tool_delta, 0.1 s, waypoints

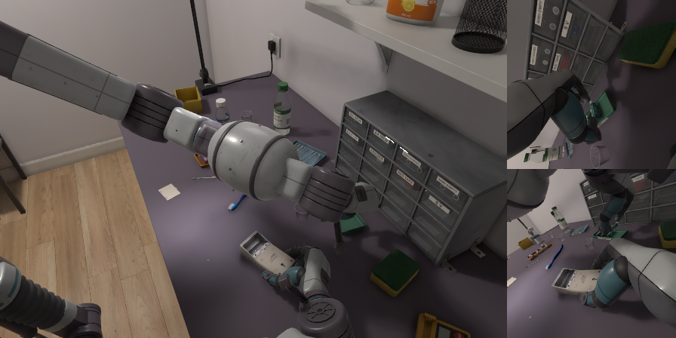R 40 687 460, -58 62 53, 67 0 74, 37, tips 23 18 153, 23 96 155, 9 56 78. L 199 639 578, -15 85 50, -94 3 -34, 24, tips 24 -27 134, 25 -89 135, 9 -55 79. Camera 703, -2 65 76, 100 3 0

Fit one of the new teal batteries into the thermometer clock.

R497499502500500501484t501535493i504466491m500500500 L489544487528508542485t501495498i501506498m500501500
